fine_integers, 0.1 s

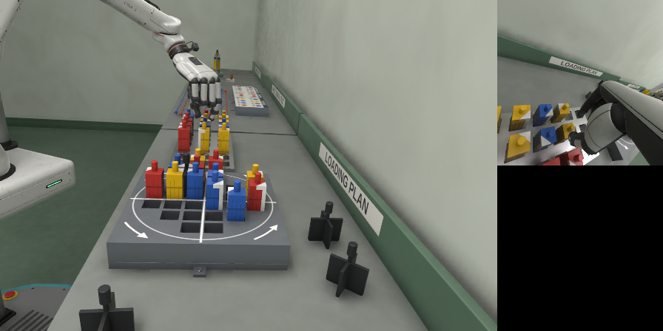R 405 519 163, 6 -1 -100, 96 -27 6, 22, tips 22 36 177, 21 97 178, 9 62 105, -14 57 94, -30 56 85. Camera 907 -492 443, -29 88 -37, 94 34 7
40525,51860,16300,24664,18686,696,2167,2178,3636,17681,2143,9679,17803,906,6188,10511,-1383,5673,9415,-3046,5560,8459

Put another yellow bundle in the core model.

40559,51866,16159,24662,18689,694,1916,2173,3942,17681,2128,9397,17799,882,6223,10493,-1389,5666,9419,-3020,5563,8464
